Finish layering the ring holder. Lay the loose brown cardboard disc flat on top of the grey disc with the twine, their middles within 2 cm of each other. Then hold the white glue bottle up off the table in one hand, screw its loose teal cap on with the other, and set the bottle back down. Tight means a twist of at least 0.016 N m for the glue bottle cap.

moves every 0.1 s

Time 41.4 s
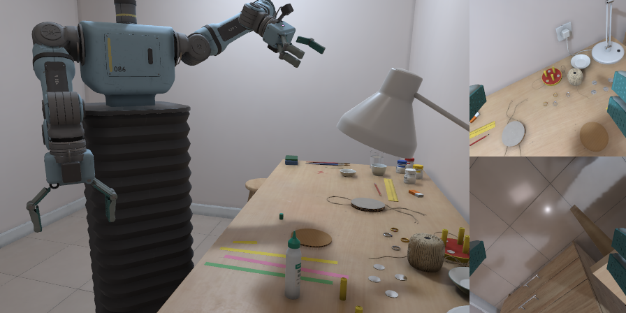C512 R421571416500600500589500546120e395533467 L555484502572552454437523426120e526442586

hold
R502498499500502498500 L500503500499500502500
R505495498500506496500 L501508499498499505500
R510489495501512493500 L502516496496498509500
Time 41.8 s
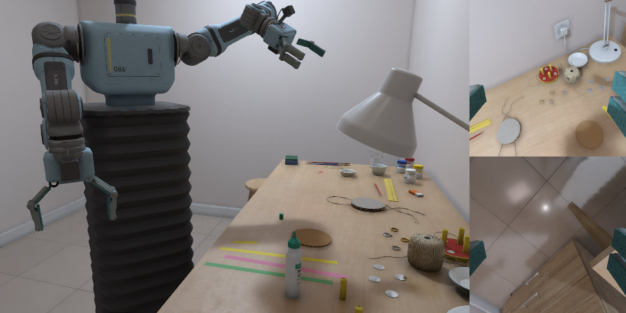C512 R422570416504600500592496540120e394532466 L555486501570554454437518425120e528444586

R515484493503519489500 L502524494495497513500
R519478491505525485500 L502533492493497518500
R523473489506529482500 L502541489491496522500
R525469489509531481500 L501546487490495523500
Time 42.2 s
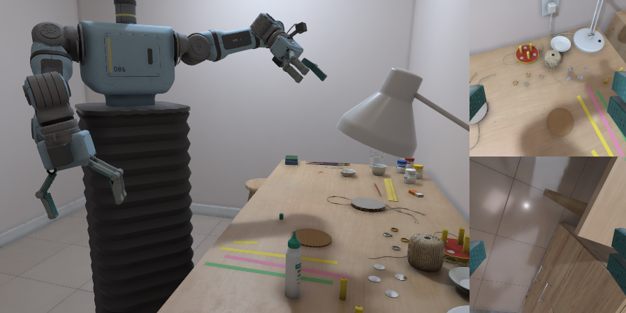C512 R431560412526597501597474502120e392529461 L556502497556566450439492421120e534460586

R525467489512532480500 L501548486490494523500
R523466490515530480500 L502546485490493521500e504496492
R521465491517529480500 L502545484491493518500
R520464491520528481500 L502545483493493516500
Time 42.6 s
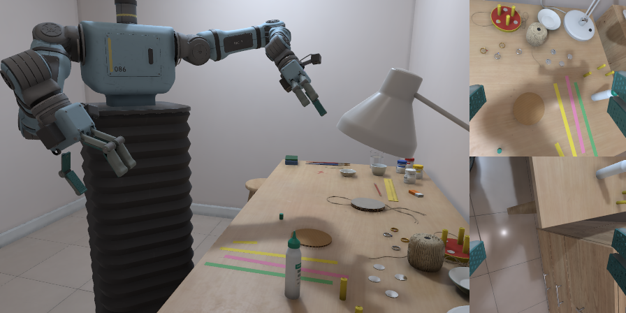C512 R441545408552585504577455455120e389524455 L558522491541573445454465418120e536460581

R520462491522526481500 L502546481494493514500
R519463492522523482500 L502549481497493511500
R516467494521520484500 L502552481500494508500
R512475496517515487500 L501552483504494505500
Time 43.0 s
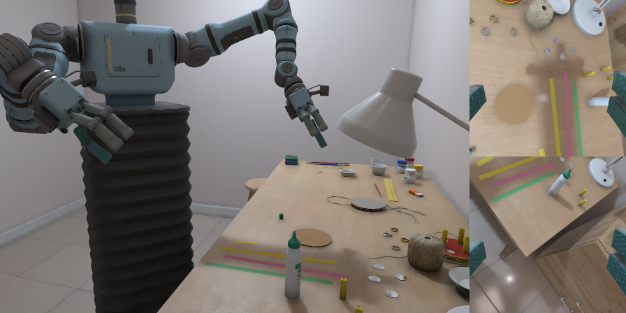C512 R448531405572569507546460421120e386519450 L560543484537576447469457415120e536449552

R507483497512509491500 L500551485508494502500
R503490498507505495500 L498543488511495500500
L496525493508497499500
hold
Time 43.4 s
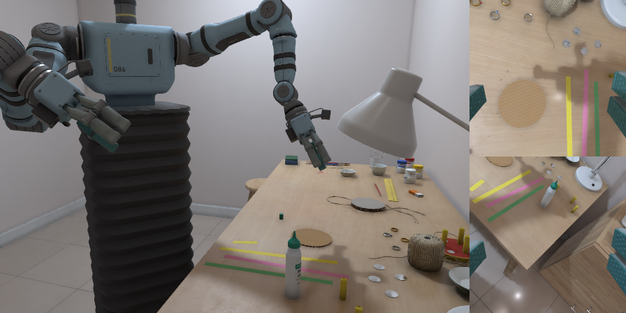C512 R450527404577564508538465414120e385518449 L560558479540582459476467409120e530454525

R500499502
hold
hold
hold
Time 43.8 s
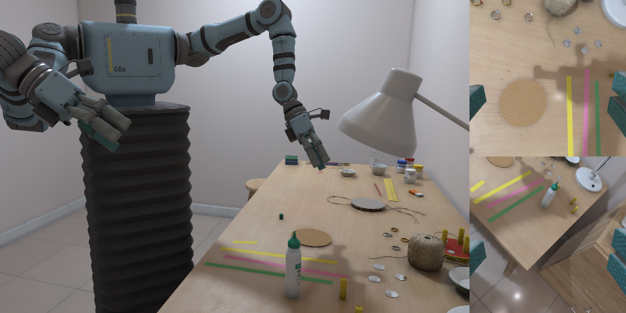C512 R450527404577564508538465415120e385518449 L560557480540582459475467409120e530454524

L500499499500501500500
L502497501
L507495505499500499500
L513492509498499498500
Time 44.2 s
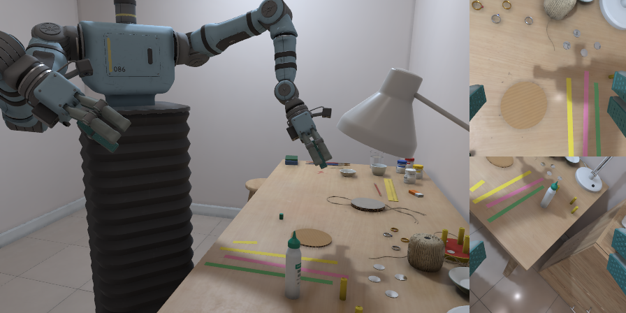C512 R450527404577563508538465415120e385518449 L562556481541581458474466409120e531454527

L519489513497499497500
L522486516497499496500
L524486520496499496500
L525486523496498496500
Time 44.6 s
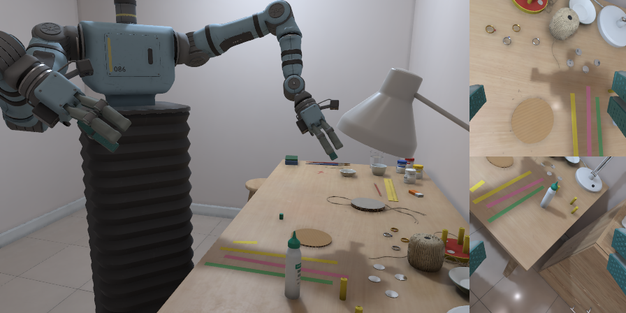C512 R450527404577563508538465415120e385518449 L571550488545577454473462411120e536454541

L524488526495498496500
L521491528494498496500
L517495528494499496500
L513499526493499496500
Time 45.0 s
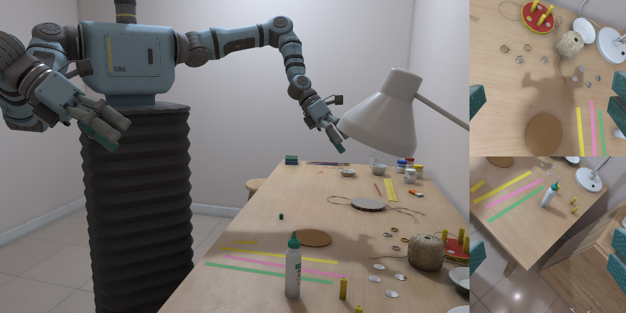C512 R450527404577563508538465415120e385518449 L580547500549570448473456414120e539461565

L507504522492500496500
L500509516492500496500e488552552
L493513508491501497500e482559544
L487515499491502497500
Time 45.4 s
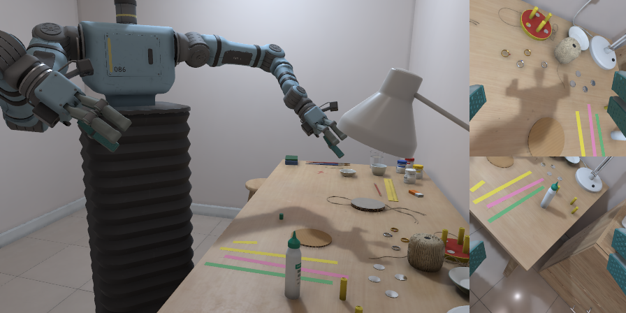C512 R450527404577563508538465415120e385518449 L579551505551561440470447421120e535481586

L490518497493498495500
L506519502499490490500
L516520505506485489500
L512523500511485492500
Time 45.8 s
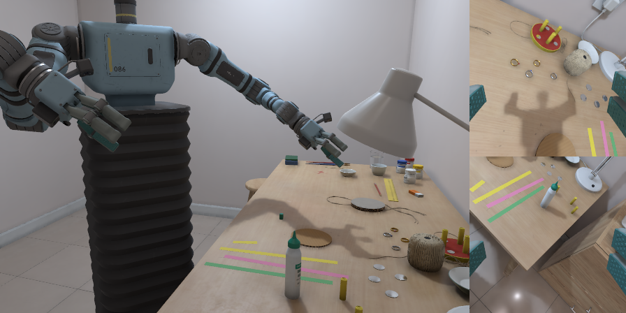C512 R450527404577564508538465415120e385518449 L582560506566555449475453415120e523511590

L502525492514487497500
L493523485517489502500
L484520477519492506500
L475514469518497510500
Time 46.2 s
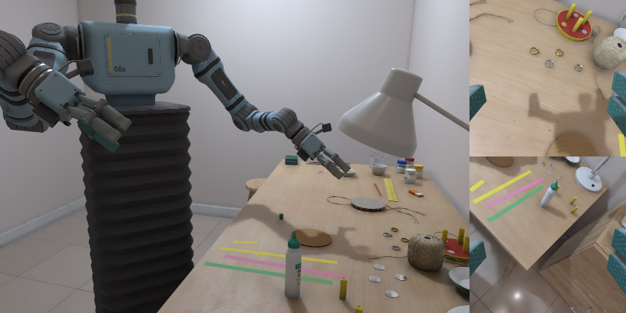C512 R450527404577564508538465415120e385518449 L577569497568568473488475404120e512533570

L468509464516502512500
L465503464514506512500
L465499465511508512500
L470495471508507510500
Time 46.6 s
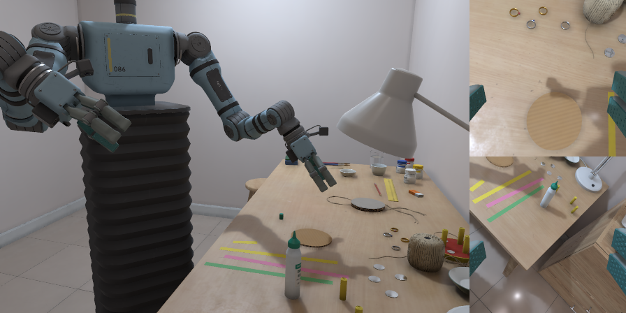C512 R450527404577564508538465415120e385518449 L563570482554582483482491402120e505538546

L475495477506507508500
L483496485504505505500
L492498493502502503500
hold
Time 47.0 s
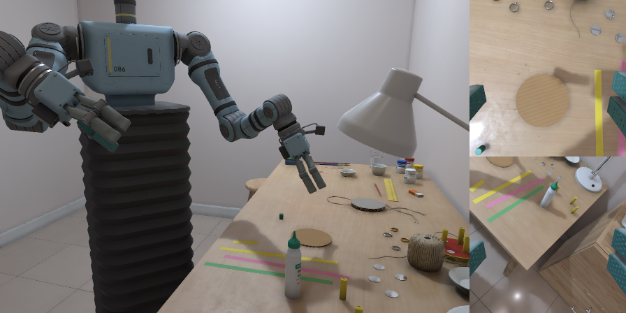C512 R450527404577564508538465415120e385518449 L557568477548587485477495403120e502537536

hold
hold
hold
R500501500 L500501500
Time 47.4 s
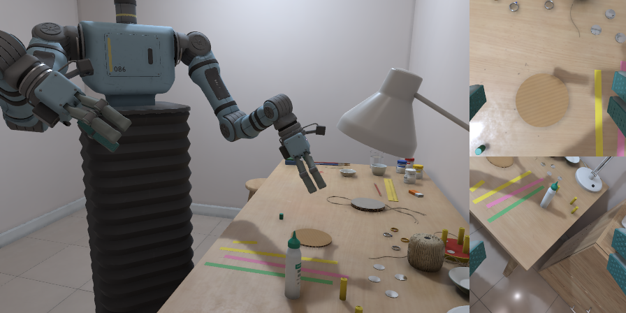C512 R450527404577564508538465415120e385518449 L557568477547587484477495403120e502537536

R500506500e499507500 L500506500e500507501
R500514500e499514500 L499513500e500515501
R500521500e499522500 L499521500e500522501
R500525500e499524501 L500525500e500523501
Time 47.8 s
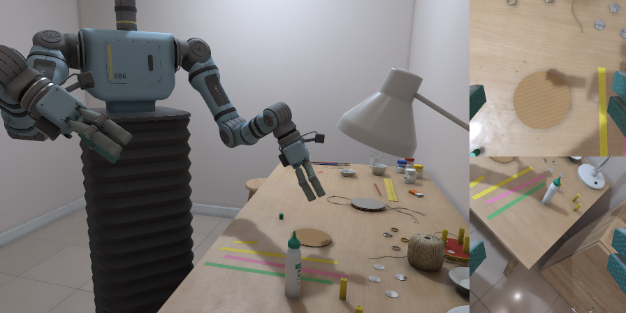C512 R450534404577563508538465415120e385523449 L557575477547587484477495403120e502542536

R500527500e499525501 L501527500e499523502
R500523500e499522500 L500523500e500522501
R500519500e500521500 L500520500e500521501
R500520500e500521500 L500520500e500521501
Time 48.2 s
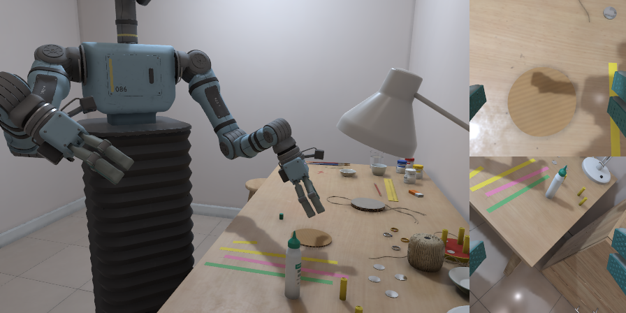C512 R450544404577563508538465415120e385533450 L557586477547587484477495403120e501552536

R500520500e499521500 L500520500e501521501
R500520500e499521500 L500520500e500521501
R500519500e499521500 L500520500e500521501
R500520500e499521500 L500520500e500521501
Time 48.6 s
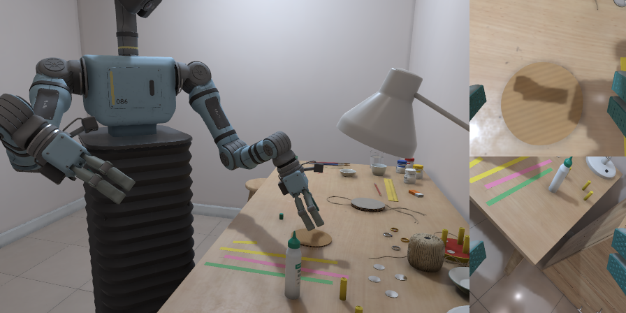C512 R450553404577563508538465415120e385542450 L557595477547587484477495403120e501561536

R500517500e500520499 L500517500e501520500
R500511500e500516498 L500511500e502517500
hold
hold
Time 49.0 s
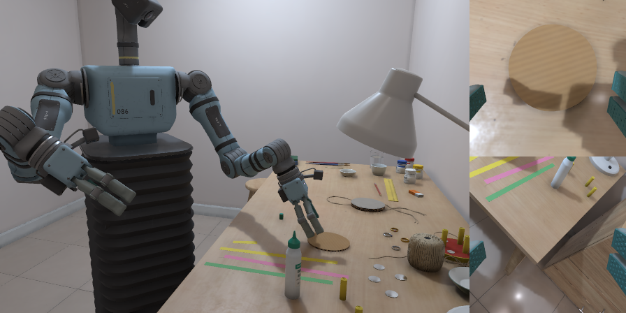C512 R450557404577563508538465415120e386548449 L557598477547587484477495403120e502568536

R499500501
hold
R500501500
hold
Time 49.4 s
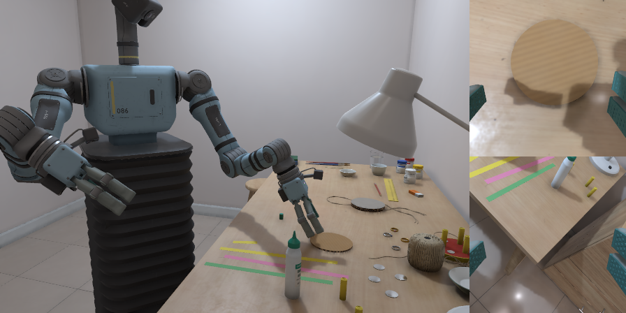C512 R450557404577564508538465415120e385548449 L557598477547587484477495403120e502567536

L504500498
L508500496
L514500492500501500500
L518500490
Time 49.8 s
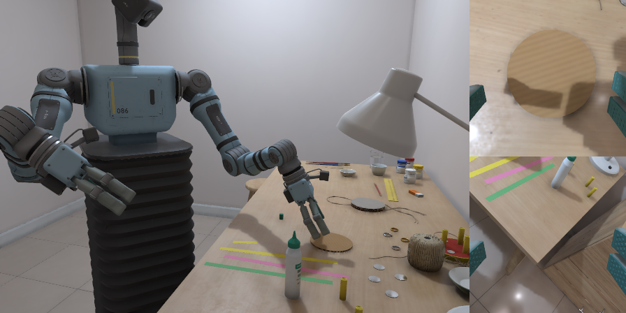C512 R450557404577564508538465415120e386548449 L561599474547587484476495403120e504565533

L520500489
L519499490
L514499492
L508499495
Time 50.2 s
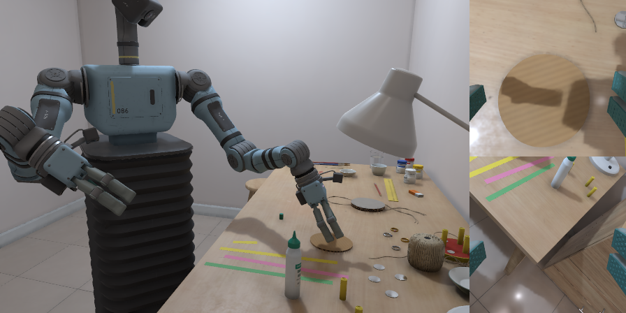C512 R450557404577564508538465415120e386548449 L568599470547587485476495403120e508560528

L504499498
hold
hold
hold
L500504501499500500500
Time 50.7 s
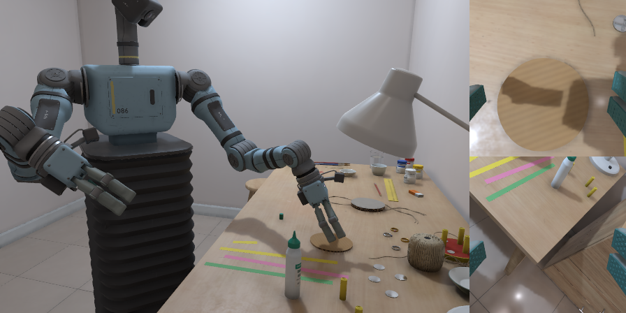C512 R450557404577564508538465415120e386548449 L569598470547587484476495403120e508560528

L500507501
L500511502
L499513502
L499513502
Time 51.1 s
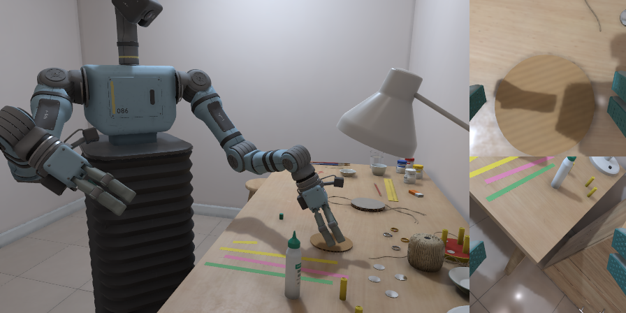C512 R450557404577564508538465415120e386548449 L569603471547587483476494403120e508561529

L500511501
L500507500
L500504500
L500502500
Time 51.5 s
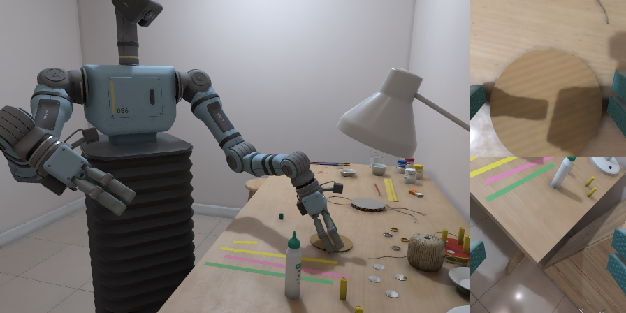C512 R450557404577564508538465415120e386548449 L569606471547587484476494403120e507561529

hold
hold
L500500500500500500488
hold
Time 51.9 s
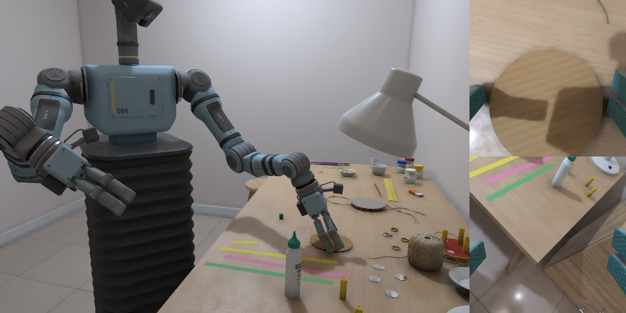C512 R450557404577564508538465415120e386548449 L569606471547587484476495403118e507561529

hold
L500502500499500500500
L501503500
L501499500
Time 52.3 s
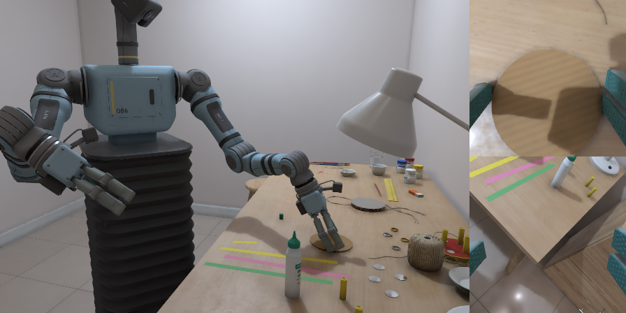C512 R449557404577563508538465415120e385548449 L569605471548586484476495403110e507562529

L501495501500500500497
L503486503
L505479506500499500500
L510476514499498500500
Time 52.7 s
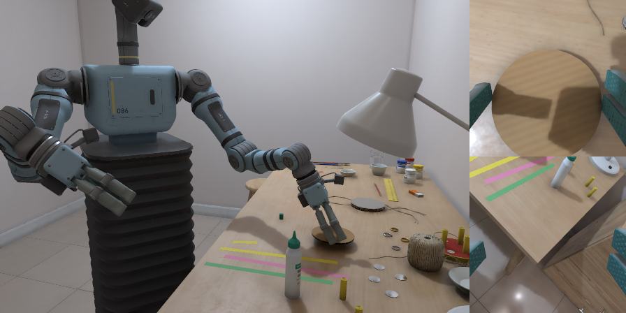C512 R450557404577564508538465415120e386548449 L570599473548586484477494403110e508561530

L516476522500498500500
L523479532500497500500
L528483539500496500500
L532486544500496500500
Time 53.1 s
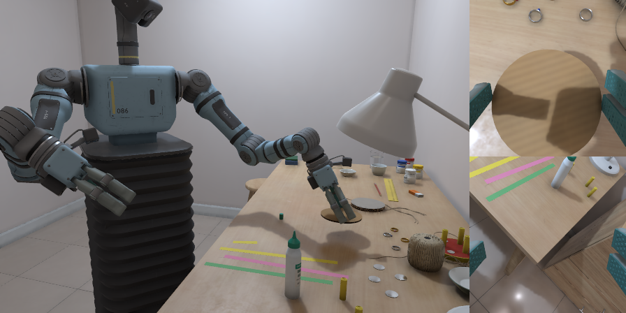C512 R450557404577563508538465415120e385548449 L580591487549586485481494402110e517558541

L532489545501496501500
L532491545501496500500
L532494545500496500500
L532496544500496500500
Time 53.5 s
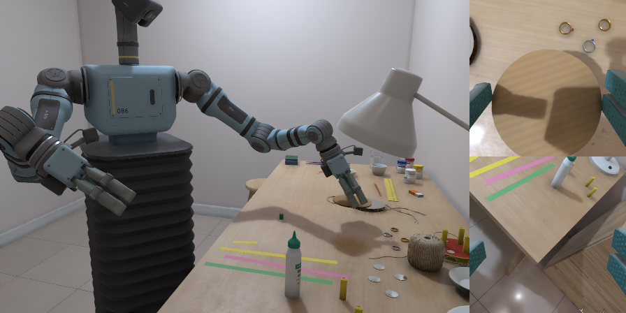C512 R450557404577563508538465415120e385548449 L594588506549586488487494401110e526550556

L532498545501495500500
L532500545501495499500
L532502546500496499500
L531506544500496500500
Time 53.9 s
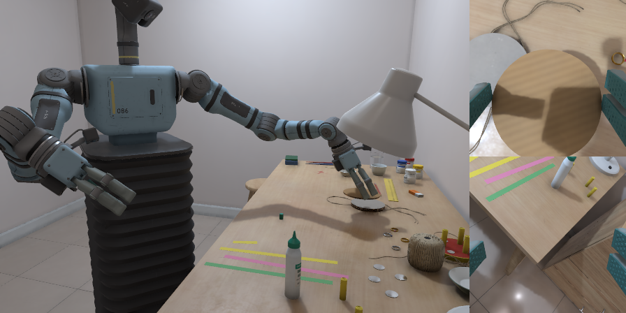C512 R450557404577563508538465415120e385548449 L608588525549587491492493400110e531542566

L530509542501496499500
L526513536501497499500
L520517529501497499500
L513518518
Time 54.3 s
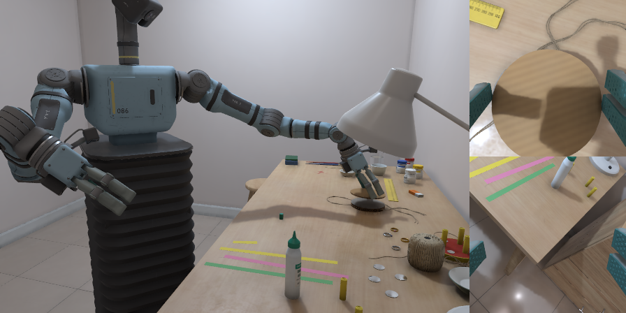C512 R450557404577564508538465415120e385548449 L618594539549587493497493400110e533538565

L506517509
L502514503
L500509500
hold
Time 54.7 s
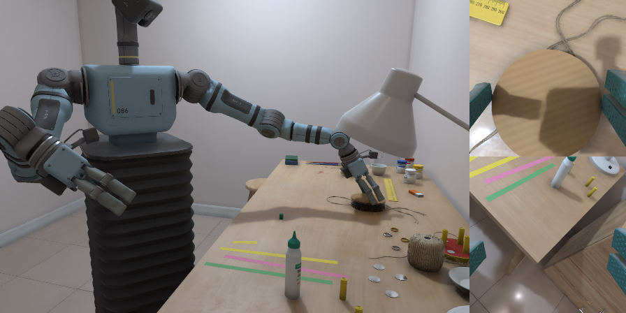C512 R450557404577564508538465415120e385548449 L619599541550586494497494400110e534538561

L500502499
hold
hold
hold
L499502500
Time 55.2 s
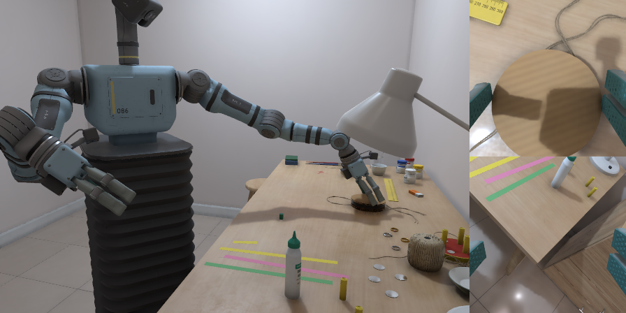C512 R450557404577564508538465415120e386548449 L619599541550586494497494400110e533538560

L499505500
L500506500
L500505499
L500506500
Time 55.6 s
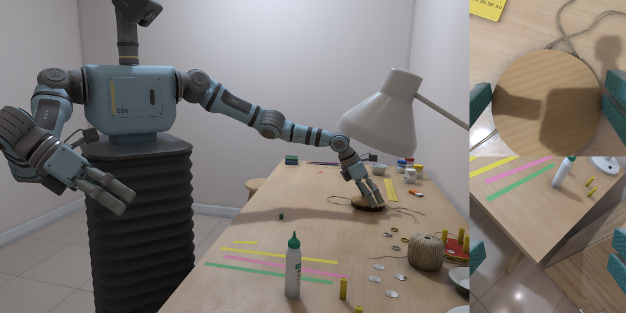C512 R450557404577564508538465415120e386548449 L619602541550586494497494400110e533539559

L500506500
L499505500
L499499500
hold
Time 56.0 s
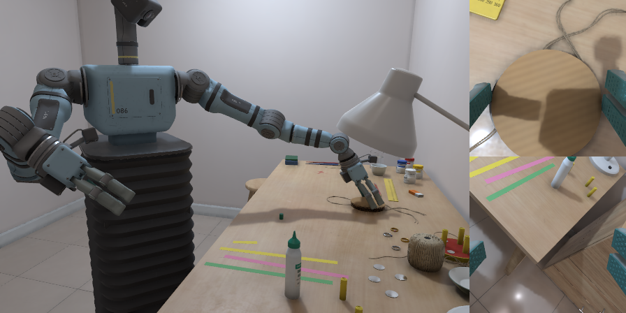C512 R449557404577563508538465415120e386548449 L619602541550586494497494400110e533539558

hold
L500500500
hold
hold
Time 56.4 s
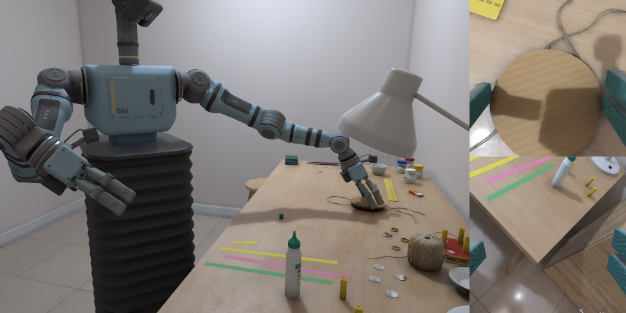C512 R450557404577564508538465415120e386548449 L619602541550586494497494400110e533539558

L500500500500500500510
hold
hold
hold
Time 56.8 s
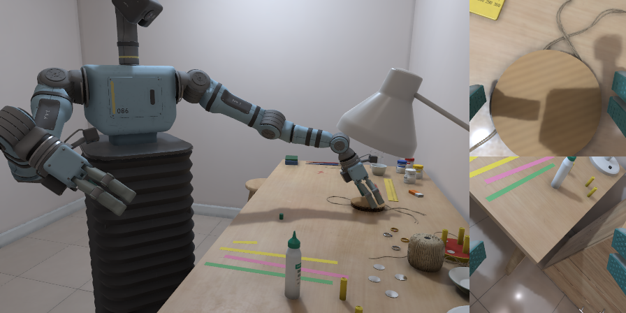C512 R450557404577564508538465415120e386548449 L619602541550586494497494400120e533539558

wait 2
R503503502502501499483 L500495500
R507508505504502497465 L499490499500499500495
R514514510506503495500 L497482496498498501500
R519519513508504493460 L493477491496497502491
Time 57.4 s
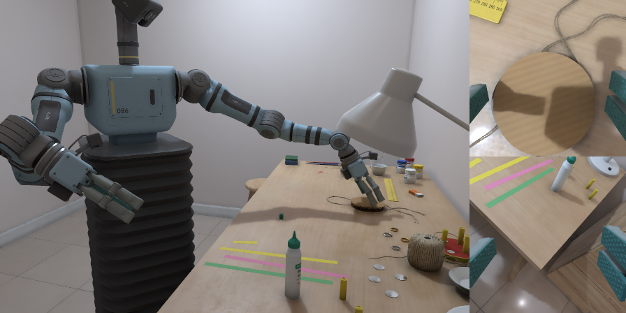C512 R453561406579560509535468412095e386551451 L619598540550586494499493400115e533539561

R523524516512506491474 L487472482494494503500
R527528519514508489500 L480470473491491505495
R529529519515509489500 L475470466489488507500
R528529518515509490500 L471472461487486508494
